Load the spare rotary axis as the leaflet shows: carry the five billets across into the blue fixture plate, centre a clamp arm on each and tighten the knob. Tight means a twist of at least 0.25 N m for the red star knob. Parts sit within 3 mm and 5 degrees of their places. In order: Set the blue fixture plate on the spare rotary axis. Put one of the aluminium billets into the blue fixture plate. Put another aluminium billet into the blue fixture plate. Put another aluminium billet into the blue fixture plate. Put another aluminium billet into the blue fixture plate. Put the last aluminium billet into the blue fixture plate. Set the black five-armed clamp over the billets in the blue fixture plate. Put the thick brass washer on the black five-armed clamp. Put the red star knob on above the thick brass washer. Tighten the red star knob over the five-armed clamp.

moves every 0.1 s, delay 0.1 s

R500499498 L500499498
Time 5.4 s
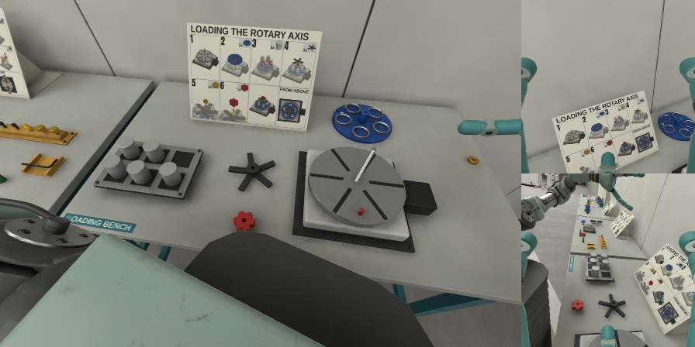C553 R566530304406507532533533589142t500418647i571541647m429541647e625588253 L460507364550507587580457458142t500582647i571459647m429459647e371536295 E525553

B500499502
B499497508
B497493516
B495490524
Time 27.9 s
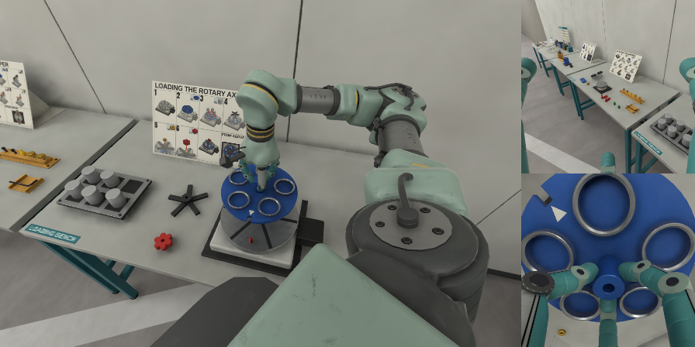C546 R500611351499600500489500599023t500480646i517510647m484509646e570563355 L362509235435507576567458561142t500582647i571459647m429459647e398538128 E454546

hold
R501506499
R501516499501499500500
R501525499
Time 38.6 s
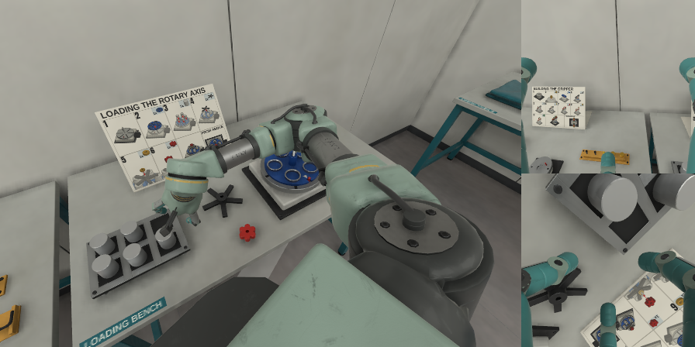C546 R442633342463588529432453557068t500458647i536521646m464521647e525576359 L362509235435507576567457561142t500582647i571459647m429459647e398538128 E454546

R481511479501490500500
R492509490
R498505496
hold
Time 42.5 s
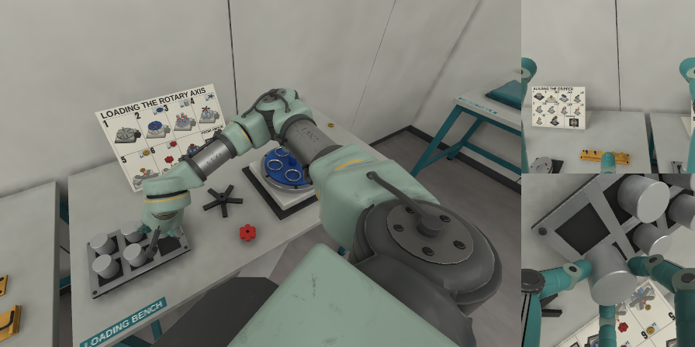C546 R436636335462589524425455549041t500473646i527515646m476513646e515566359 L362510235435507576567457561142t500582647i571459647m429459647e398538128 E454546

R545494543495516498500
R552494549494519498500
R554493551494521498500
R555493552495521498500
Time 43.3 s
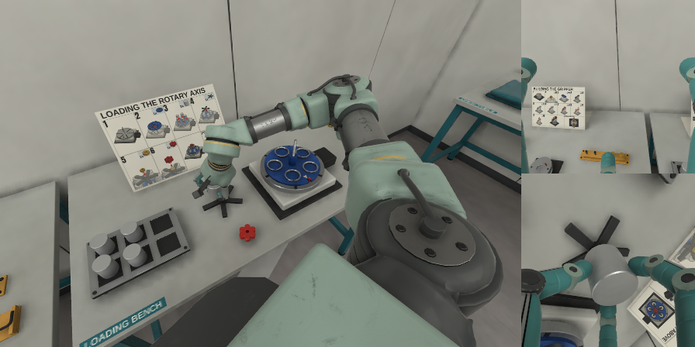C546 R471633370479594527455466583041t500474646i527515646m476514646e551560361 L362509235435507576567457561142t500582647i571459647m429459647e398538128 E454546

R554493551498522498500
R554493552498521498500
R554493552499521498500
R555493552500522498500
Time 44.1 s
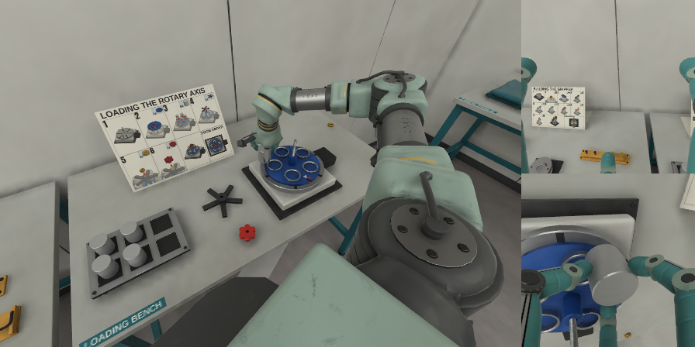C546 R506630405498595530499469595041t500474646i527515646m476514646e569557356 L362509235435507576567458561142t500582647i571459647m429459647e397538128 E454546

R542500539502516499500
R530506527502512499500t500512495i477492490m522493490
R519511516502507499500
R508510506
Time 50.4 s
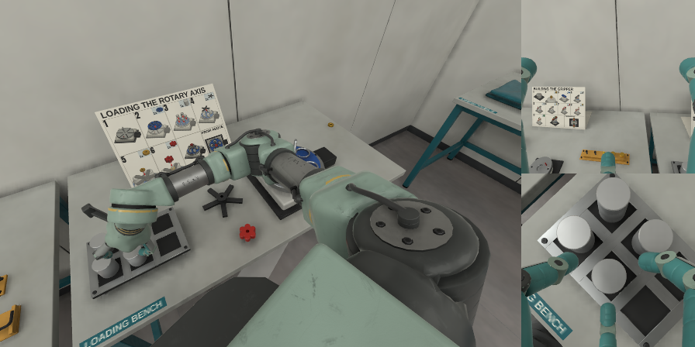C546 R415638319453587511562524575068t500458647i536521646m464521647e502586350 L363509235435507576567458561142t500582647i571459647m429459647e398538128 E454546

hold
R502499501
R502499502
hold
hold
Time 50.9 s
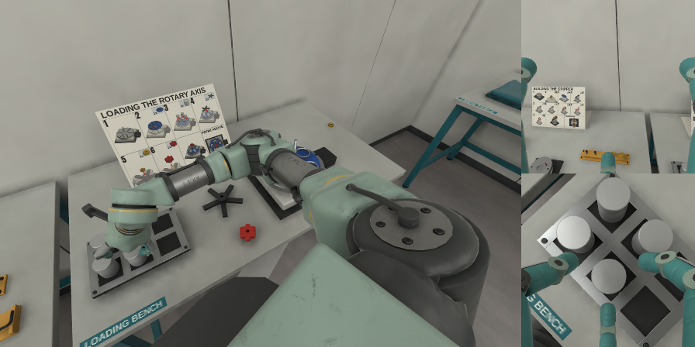C546 R415638319453587511562524575068t500458647i536521646m464521647e503586350 L362509235435507576567457561142t500582647i571459647m429459647e398538128 E454546

hold
R502509500t500504500i497498500m504498500
R503518499t500505500i496497500m505497500
R503525499t500505500
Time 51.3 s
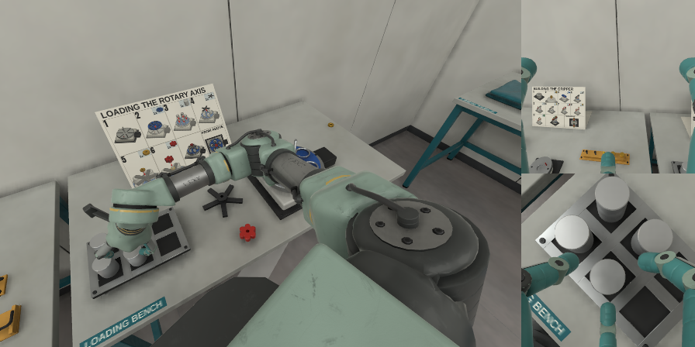C546 R415640319453587511562524575062t500461647i534520647m466519647e503587349 L362509235435507576567457561142t500582647i571459647m429459647e398538128 E454546

R503524499500500501500t500505500i496498500m505497500
R502523500t500505500i496498500m505497500
R502521500t500505500i496498500m505497500
R501513500t500505500i496498500m505497500
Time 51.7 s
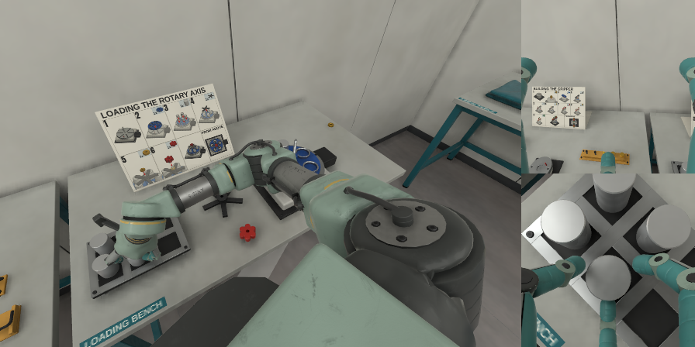C546 R415648319452587511562524575052t500467647i531518647m471516647e505592348 L362509235435507576567457561142t500582647i571459647m429459647e398538128 E454546

Rt500501500i496498500m505497500
R501500500t500499500i496498500m501500500
Rt500505499i496497499m505497498
Rt500512496i488493495m513493494
Rt500517494i480489492m520489491
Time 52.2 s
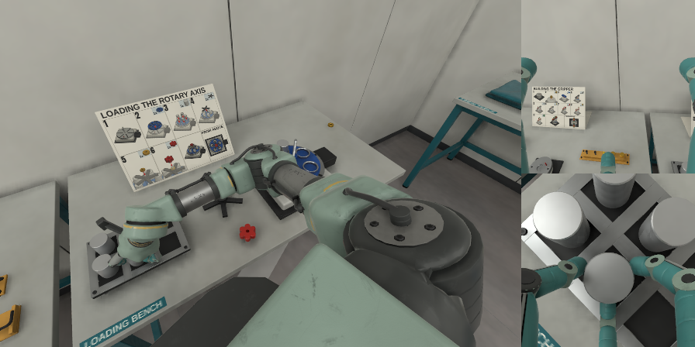C546 R415651319452587511562524575046t500469647i528516647m475514647e505594347 L362509235435507576567457561142t500582647i571459647m429459647e398538128 E454546

Rt500517493i479488490m521488490
R501497500m520489491
R501489500t500516494
R501479500i480487491
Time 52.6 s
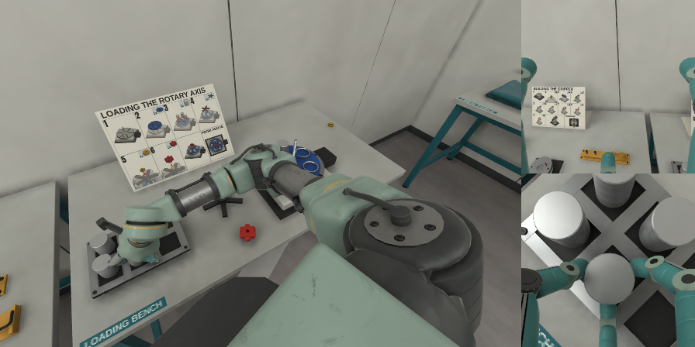C546 R415651319452587511562524575042t500471646i526516646m477513646e505594347 L362509235435507576567457561142t500582647i571459647m429459647e398538128 E454546

R501470501m518491492
R501466500
R502467500
R502472499i481485491m516493493
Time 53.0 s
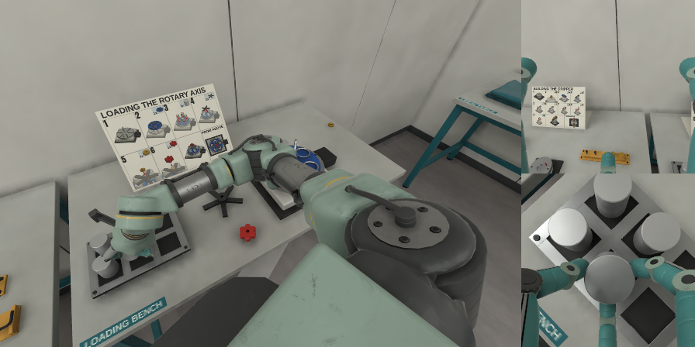C546 R415641319452587511562524575041t500471646i526517646m478512645e504589349 L362509235435507576567457561142t500582647i571459647m429459647e398538128 E454546

R502482500
hold
hold
hold
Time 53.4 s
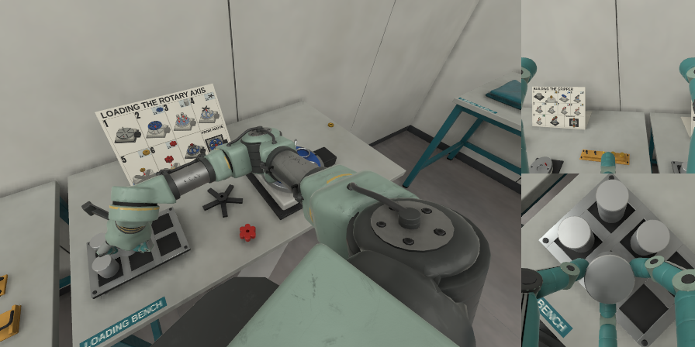C546 R415636319452587511562524575041t500471646i526517646m479512645e503585351 L362509235435507576567457561142t500582647i571459647m429459647e398538128 E454546

R512494508499503499500t500516494i481484490m516493493
R524490518498506498500
R540484530497510498500
R551481538496513497500i482485491m516494493
R558479543495515497500
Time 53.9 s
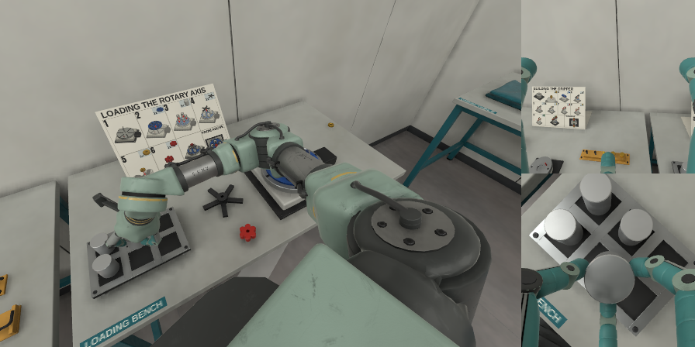C546 R422634325454588512567525570040t500471646i527516646m479512645e510582354 L363509235435507576567457561142t500582647i571459647m429459647e399538128 E454546

R560478545495516496500
R560478545496516496500
R560478546497516496500
R560478546497516496500i481485491m514493494
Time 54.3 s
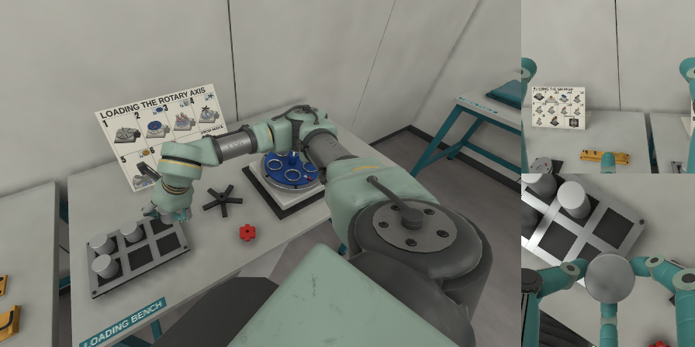C546 R442627340461591515579525555041t500471646i528516646m480513645e529576360 L362509235435507576567458561142t500582647i571459647m429459647e398538128 E454546

R560478546497517496500
R561478545497517496500
R561478545498517497500
R561477546498517497500
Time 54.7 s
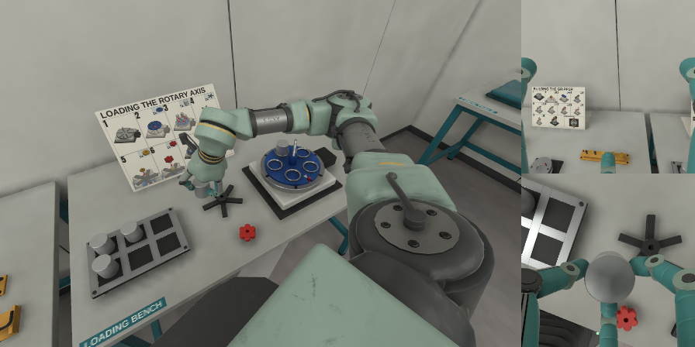C546 R466619359470593519591522535041t500471646i528516646m480513645e555566360 L362509235435507576567457561142t500582647i571459647m429459647e398538128 E454546

R560477546499517497500
R560478546499517497500
R560478545499517497500
R560478545499517498500
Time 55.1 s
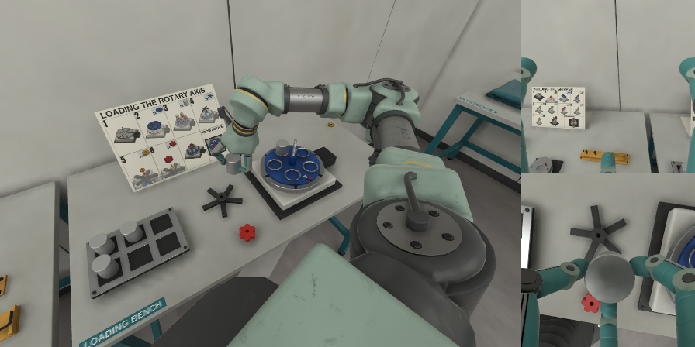C546 R484612374476594523596520517041t500471646i528516646m480513645e568561356 L362509235435507576567458561142t500582647i571459647m429459647e398538128 E454546

R560477545500517498500
R560478545501517498500t501516494m513493495
R560478545501517498500
R560478545501517498500
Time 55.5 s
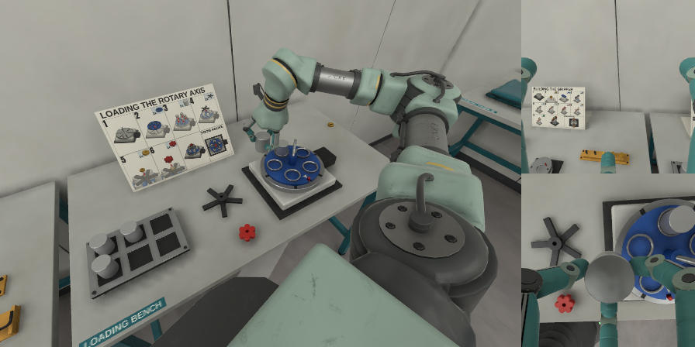C546 R505605390483595526598518497041t500471646i528516646m480513645e581556351 L362509235435507576567458561142t500582647i571459647m429459647e398538128 E454546

R559481544501517498500
R557493542502517498500
R552508538502515499500
R542525531502512499500t501517494i480485490m512494495
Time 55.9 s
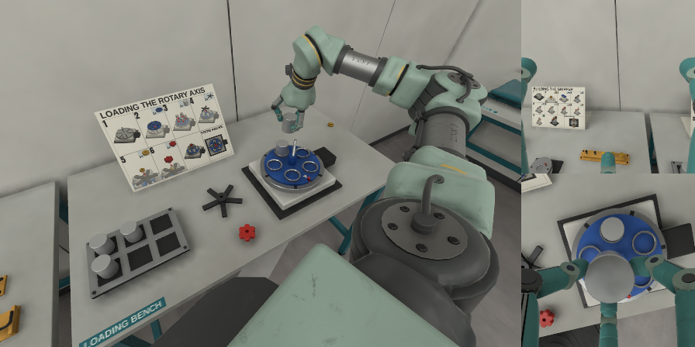C546 R525600406491595530596516477041t500471646i528516646m480513646e587553347 L362509235435507576567458561142t500582647i571459647m429459647e397538128 E454546

R532537523502509499500
R521545514501506499500
R513547508501504499500
R507546503501502500500
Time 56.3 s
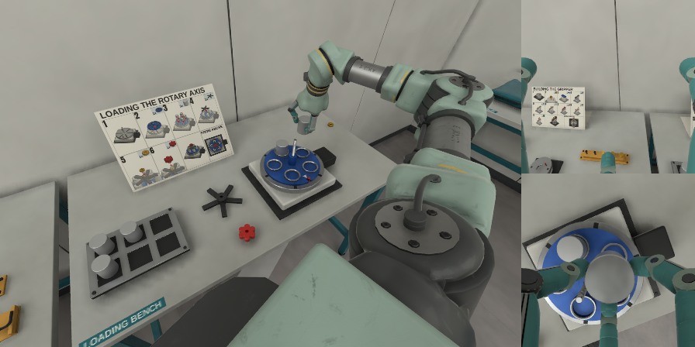C546 R539614417496595532592515465041t500471646i528516646m480513646e588555346 L362509235435507576567458561142t500582647i571459647m429459647e397538128 E454546

R504544501
R502538499
R501531498t501516493m511494495
R500518498
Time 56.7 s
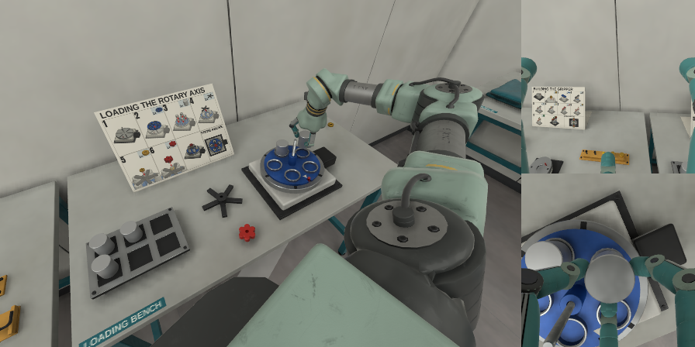C546 R540629418497595532592516464041t500471646i528516646m480513646e587558347 L362509235435507576567458561142t500582647i571459647m429459647e397538128 E454546

Rt501517493i481484490
Rt501516493
R500498498t501516494
hold
hold
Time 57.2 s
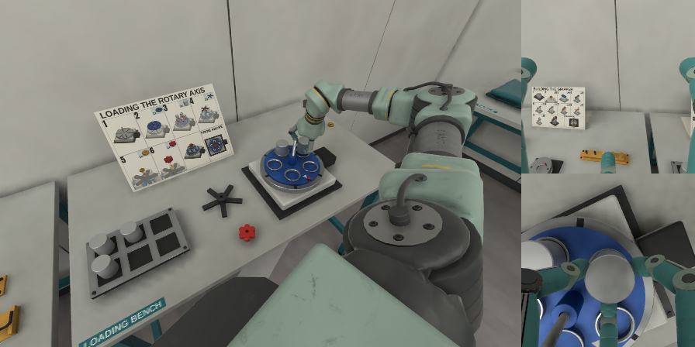C546 R540633418497595532592516464041t500471646i528516646m479513646e587559347 L362509235435507576567458561142t500582647i571459647m429459647e397538128 E454546

hold
hold
R499497498
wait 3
R501498498499501500500
R501499497t501516494m510495496
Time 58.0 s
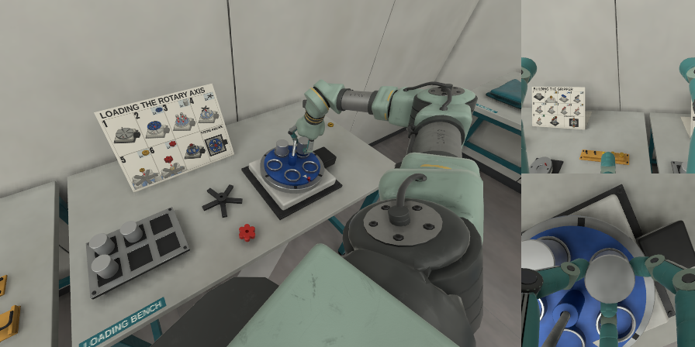C546 R540633417497595532592516464041t500471646i528516646m479513646e587559347 L362509235435507576567458561142t500582647i571459647m429459647e397538128 E454546

R500499497499501500500
R500499497
R500501498
R501505498
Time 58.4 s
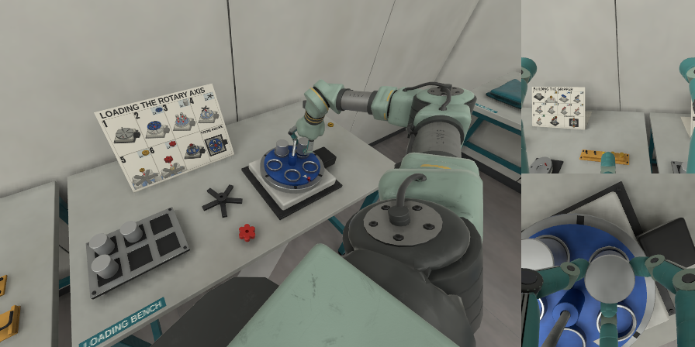C546 R540634417497595531591515462041t500471646i528516646m479513646e586559347 L362509235435507576567458561142t500582647i571459647m429459647e397538128 E454546

R500507499
R500507499
R500504499
hold
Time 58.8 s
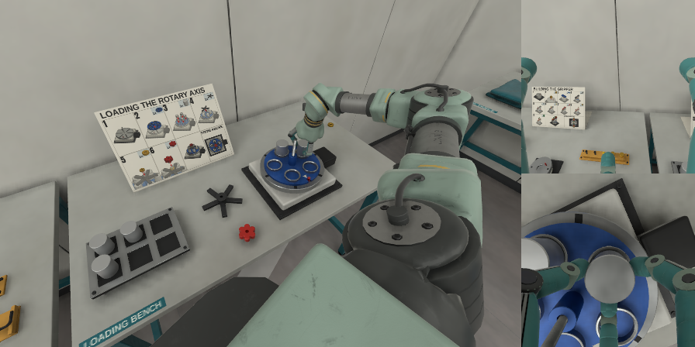C546 R540637417497595531591515462041t500471646i528516646m479513646e586560347 L362509235435507576567458561142t500582647i571459647m429459647e397538128 E454546

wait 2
Rt501508497i490491496m505497498
Rt500501500i499500500m501500500
Rt500498500i501501500m499501500
R500498499500499500500t500497500i502501500m498501500
Rt500497500i503501500m497502500
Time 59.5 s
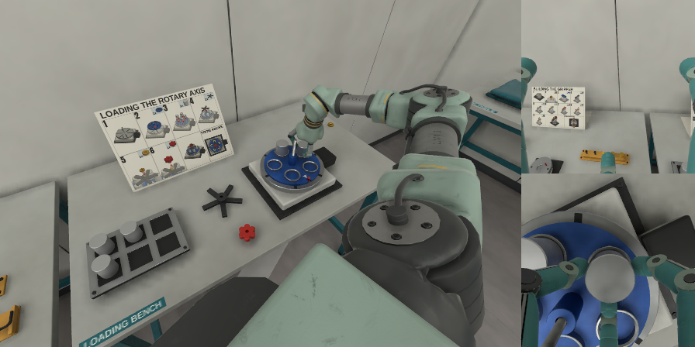C546 R540637417497595531592515463045t500469646i530518647m478514646e586560347 L362509235435507576567458561142t500582647i571459647m429459647e397538128 E454546

R501496499t500493500i507503500m490506500
R500484499t500491500i508504500m487507500
R500467498500501500500i504503500
R499447497t500496500
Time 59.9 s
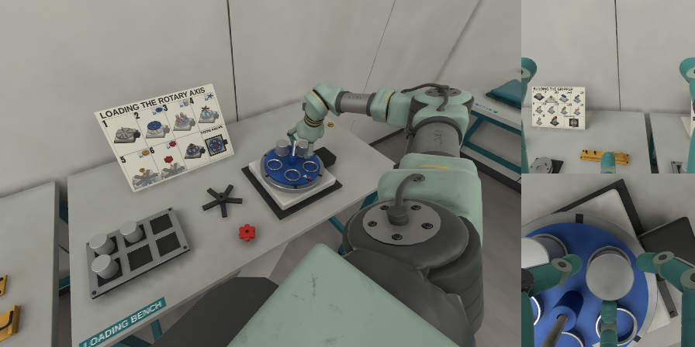C546 R540633417497595531592515463065t500460646i536521647m466520646e587559347 L362509235435507576567458561142t500582647i571459647m429459647e397538128 E454546

R496433494500502501500m497501500
R485432488500503503500
R473441479499505504500
R458466468498507506500
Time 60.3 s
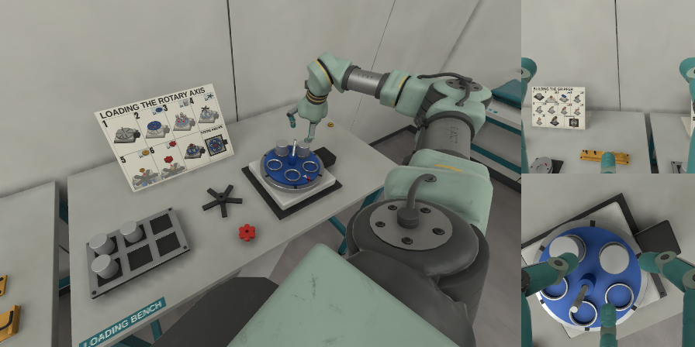C546 R535611414495595531590518460067t500459646i536521647m464521646e588554346 L362509235435507576567458561142t500582647i571459647m429459647e397538128 E454546

R446490459497508508500e488501509
R439507454496509509500e485503511
R437511452496510510500
R437512451496510510500
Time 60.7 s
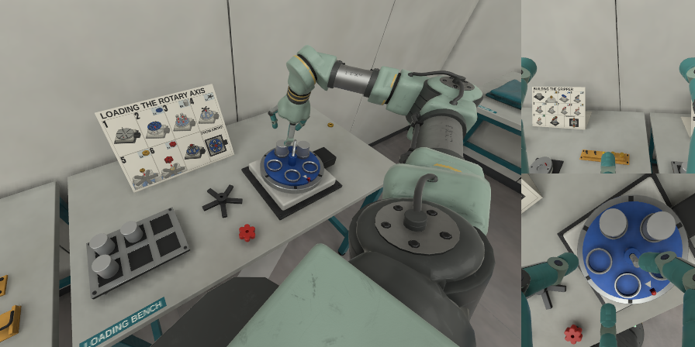C546 R518609401490595529584524451067t500459646i536521647m464521646e586555348 L362510235435507576567458561142t500582647i571459647m429459647e397538128 E454546

R437512451496510509500
R437512452496510509500
R437512452495511510500
R437512452495511510500
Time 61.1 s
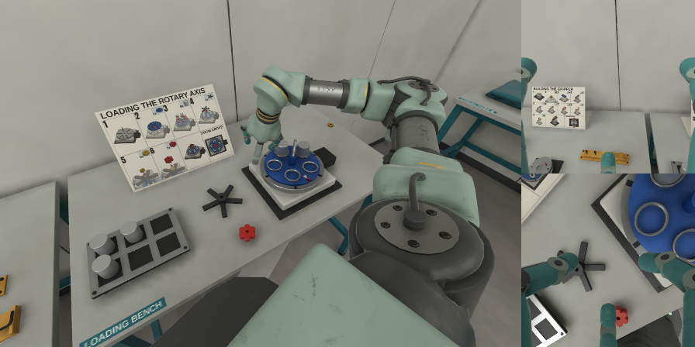C546 R495614384483595526574530440067t500459646i536521647m464521646e576559353 L362510235435507576567458561142t500582647i571459647m429459647e397538128 E454546

R437512452495510509500
R437512452495510509500
R437512452495510509500
R437512452495510509500
